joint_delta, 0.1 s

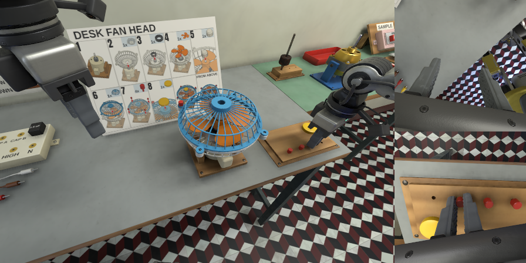R joints 95 61 -107 98 -89 77 1, 448 -320 30, 0 0 -100, -59 81 0, 11. L joints 132 54 -105 126 121 -92 30, 313 190 227, 0 0 -100, -63 -78 0, 58. Torso joints 360. Base. Head 2 47. Camera 120 3 413, 68 3 -73, 4 -100 0

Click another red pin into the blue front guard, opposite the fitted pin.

R508502505503505511500489 L500500500500500500500500 B500500500 E499500
